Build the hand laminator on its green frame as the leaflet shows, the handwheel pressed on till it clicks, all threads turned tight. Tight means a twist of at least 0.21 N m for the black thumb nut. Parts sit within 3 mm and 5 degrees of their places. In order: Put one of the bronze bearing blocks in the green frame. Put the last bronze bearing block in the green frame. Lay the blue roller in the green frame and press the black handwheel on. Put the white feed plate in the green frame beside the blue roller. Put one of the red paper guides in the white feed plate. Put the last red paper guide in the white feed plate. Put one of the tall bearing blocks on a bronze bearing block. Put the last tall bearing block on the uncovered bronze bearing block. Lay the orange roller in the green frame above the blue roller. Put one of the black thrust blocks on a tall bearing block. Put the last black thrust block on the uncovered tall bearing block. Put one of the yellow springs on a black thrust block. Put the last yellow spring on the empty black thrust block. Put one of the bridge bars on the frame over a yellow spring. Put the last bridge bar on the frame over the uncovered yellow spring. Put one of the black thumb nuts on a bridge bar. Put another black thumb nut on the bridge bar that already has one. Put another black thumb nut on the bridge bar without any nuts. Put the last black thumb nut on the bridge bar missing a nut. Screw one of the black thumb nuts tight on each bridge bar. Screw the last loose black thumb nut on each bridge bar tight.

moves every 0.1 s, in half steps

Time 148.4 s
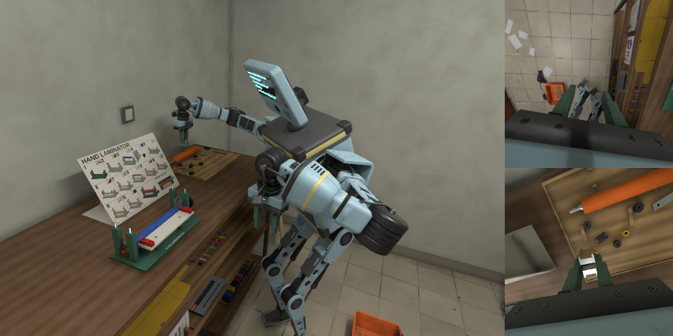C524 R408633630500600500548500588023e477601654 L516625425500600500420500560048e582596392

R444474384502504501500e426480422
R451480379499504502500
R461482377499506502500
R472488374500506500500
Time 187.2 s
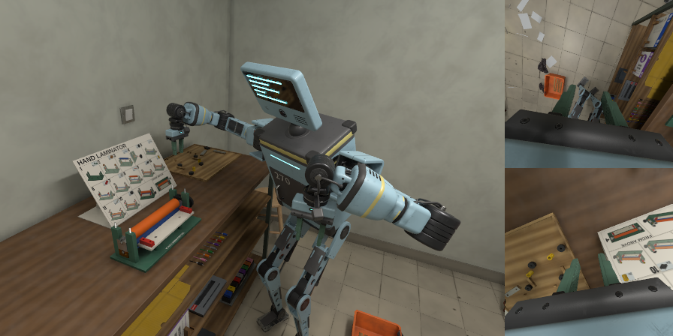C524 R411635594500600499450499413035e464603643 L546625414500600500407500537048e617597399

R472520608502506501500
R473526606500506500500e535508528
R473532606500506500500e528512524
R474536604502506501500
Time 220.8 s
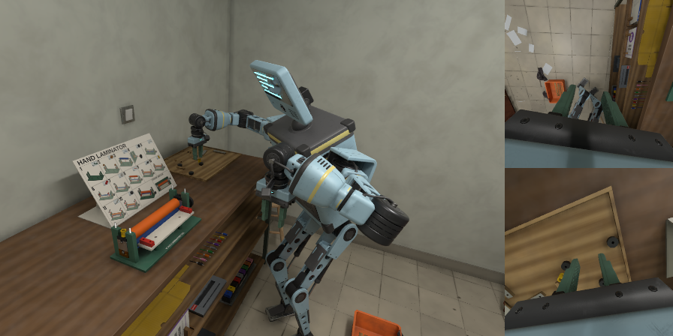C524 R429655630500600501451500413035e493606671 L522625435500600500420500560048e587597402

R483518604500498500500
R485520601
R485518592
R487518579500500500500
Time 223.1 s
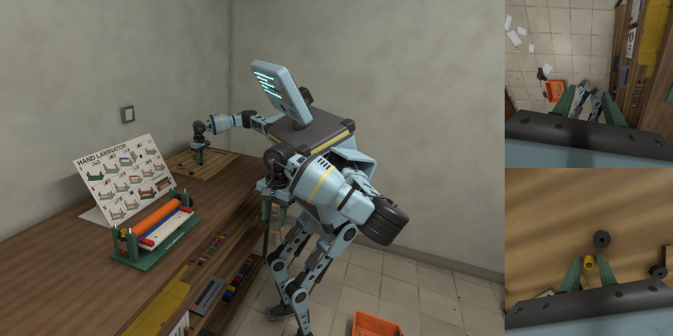C524 R426673659500600500451500413030e500606675 L522625435500600500420500560048e587597402

hold
hold
hold
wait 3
R500482500
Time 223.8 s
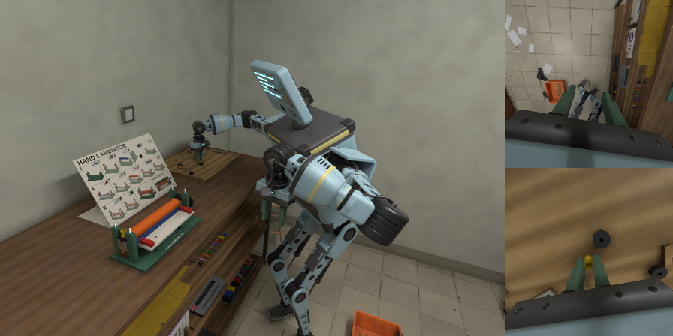C524 R426673659500600500451500413016e500606675 L522625435500600500420500560048e587597402

R502462496
R502446479
R503438456
R503444427500498500500
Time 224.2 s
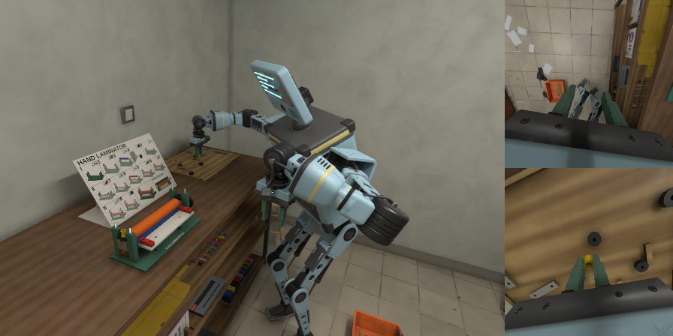C524 R426663654500600500451500413016e500605675 L522625435500600500420500560048e587597402

R503458404
R504468394500498500500
R505470392498498499500e459502476
R505472392498496499500e453498468
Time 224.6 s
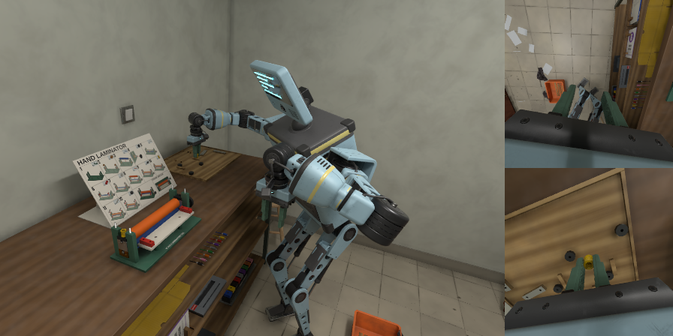C524 R427655632500600500453500412016e493606671 L522625435500600500420500560048e587597402

R503472391e448498461
R506474390e446502456
R506474390500498500500e445500450
R505476392e445498446
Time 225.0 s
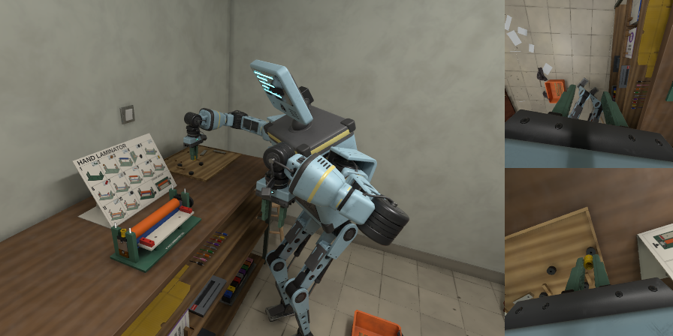C524 R427649612500600500454500411016e482606662 L522625435500600500420500560048e587596402

R505476392498496499500e444496439
R506476390e446498435
R506478390e446494426
R503480391500498500500e449492421
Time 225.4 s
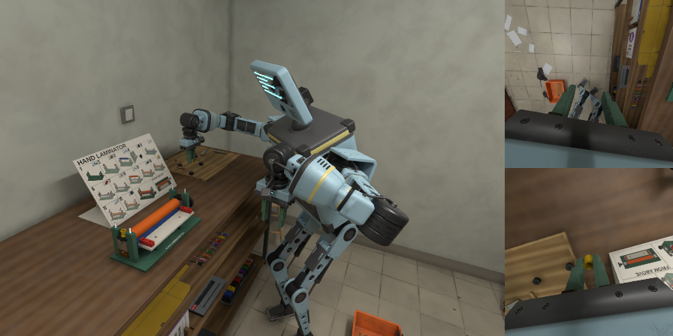C524 R428644585500600500456500410016e470605648 L522625435500600500420500560048e587597402

R504478389500496500500e454488417
R506482390
R506478390497498501500
R506482390497496501500
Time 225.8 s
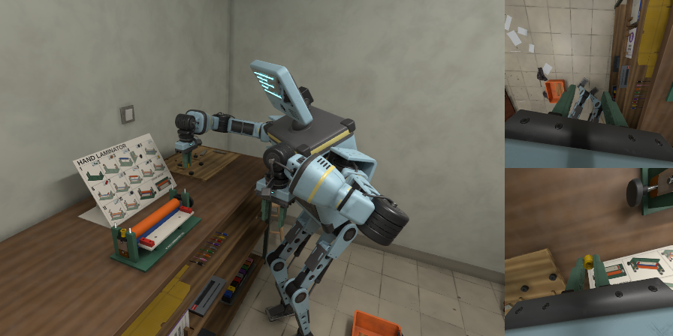C524 R429640565500600501458501409016e461603629 L522625435500600500420500560048e587597402

R506482390
R504484389500498500500e483472400
R504486389500498500500e490464400
R504488389e496468396
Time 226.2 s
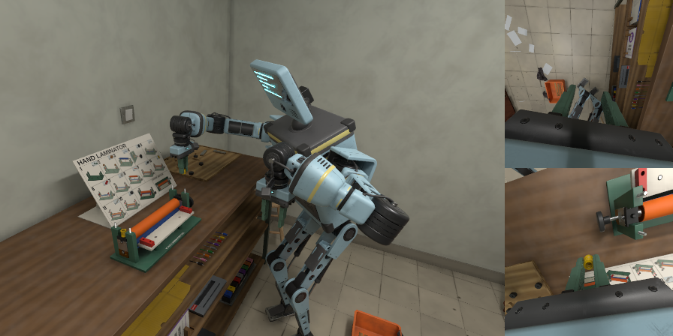C524 R430635538500600500460500408016e456598608 L522625435500600500420500560048e587596402

R505492392500498500500e503482395
R506490399499496502500e509492403
R505494410e513494407
R502502436e512496434
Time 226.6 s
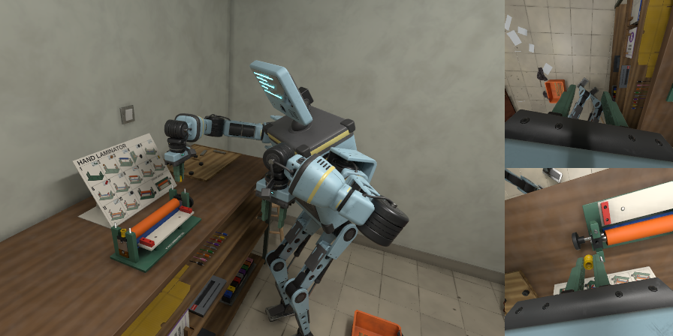C524 R430634516500600501461501408016e458595586 L522625435500600500420500560048e587597402

R503508461
R501512485
hold
hold
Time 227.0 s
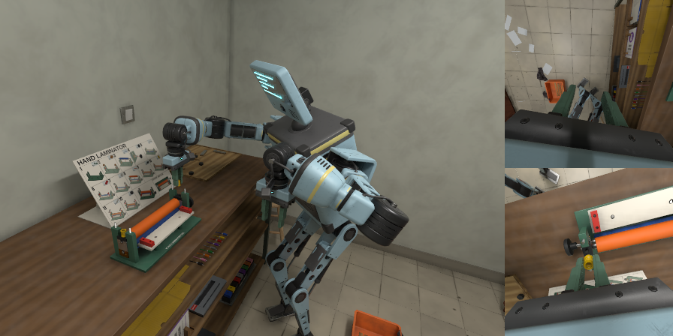C524 R431635511500600500461500408016e459595581 L522625435500600500420500560048e587597402

R500500500
R500502500
R500510504
R499520506502498501500
R499534506
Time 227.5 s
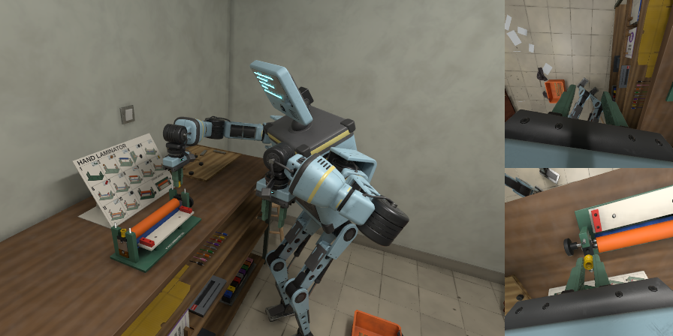C524 R431637511500600500462500408016e458596582 L522625435500600500420500560048e587597402

R500540504
R501536503
R500524500
R500512500
